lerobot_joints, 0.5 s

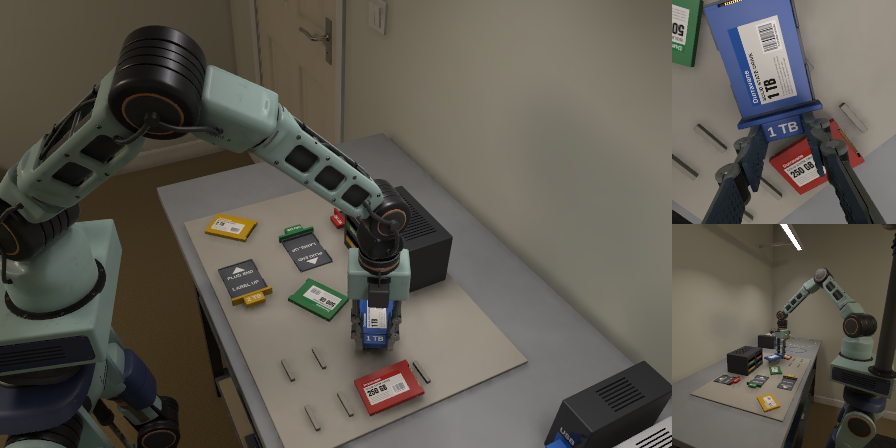R joints 33 43 30 100 -29 44 -66, 536 -97 69, 2 0 -100, 97 -23 2, 39. Torso joints 442. Base. Camera 341 -728 846, 15 77 -62, 98 -19 1
{"j1.pos": 32.8, "j2.pos": 43.4, "j3.pos": 29.5, "j4.pos": 99.6, "j5.pos": -29.0, "j6.pos": 43.6, "j7.pos": -66.0, "grip.pos": 28, "t1.pos": 441.6, "forward.pos": 0.0, "left.pos": 0.0, "turn_left.pos": 0.0}

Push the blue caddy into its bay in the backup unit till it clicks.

{"j1.pos": 22.8, "j2.pos": 30.7, "j3.pos": 21.1, "j4.pos": 119.7, "j5.pos": -19.3, "j6.pos": 32.4, "j7.pos": -28.2, "grip.pos": 22, "t1.pos": 441.6, "forward.pos": 0.0, "left.pos": 0.0, "turn_left.pos": 0.0}
